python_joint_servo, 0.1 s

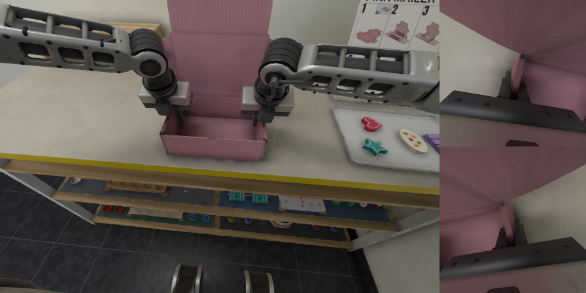R joints 88 27 -93 100 -112 81 -105, 499 -69 30, 36 0 -93, 0 -100 1, 10. L joints 107 39 -116 105 81 -65 69, 495 161 32, 31 0 -95, 0 -100 0, 9. Torso joints 348. Base. Head 5 50. Camera 116 7 367, 64 6 -76, 9 -100 0
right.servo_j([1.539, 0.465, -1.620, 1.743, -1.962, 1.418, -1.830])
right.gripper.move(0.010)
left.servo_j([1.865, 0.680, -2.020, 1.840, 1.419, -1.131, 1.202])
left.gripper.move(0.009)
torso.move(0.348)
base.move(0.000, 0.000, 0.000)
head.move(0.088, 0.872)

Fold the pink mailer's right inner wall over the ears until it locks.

right.servo_j([1.513, 0.471, -1.644, 1.758, -2.023, 1.382, -1.800])
right.gripper.move(0.008)
left.servo_j([1.862, 0.677, -2.021, 1.835, 1.423, -1.132, 1.200])
left.gripper.move(0.000)
head.move(0.090, 0.870)
